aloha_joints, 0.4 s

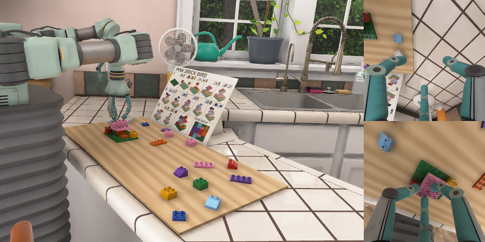R joints 95 0 -102 80 -112 94 -35, 495 74 92, 0 0 -100, -9 -100 0, 28, tips 0 -21 146, 20 12 148, -19 11 147. L joints 91 38 -76 68 -142 130 99, 601 318 194, 0 0 -100, -47 88 0, 85, tips 0 51 147, 44 -25 147, -44 -25 147. Torso joints 353. Base. Camera -137 -999 442, 65 70 -28, 74 -67 5
[1.592, 0.670, -1.329, 1.180, -2.478, 2.275, 1.733, 0.60, 0.000, 0.051, 0.147, 0.044, -0.025, 0.147, -0.044, -0.025, 0.147, 1.657, 0.004, -1.787, 1.394, -1.946, 1.642, -0.603, 0.20, 0.000, -0.021, 0.146, 0.020, 0.012, 0.148, -0.019, 0.011, 0.147, 0.353, 0.000, 0.000, 0.000]

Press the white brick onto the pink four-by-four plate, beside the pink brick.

[1.591, 0.670, -1.329, 1.179, -2.478, 2.274, 1.732, 0.60, 0.000, 0.051, 0.147, 0.044, -0.025, 0.147, -0.044, -0.025, 0.147, 1.660, 0.003, -1.785, 1.393, -1.943, 1.645, -0.604, 0.18, 0.000, -0.021, 0.146, 0.018, 0.010, 0.147, -0.018, 0.011, 0.146, 0.353, 0.000, 0.000, 0.000]
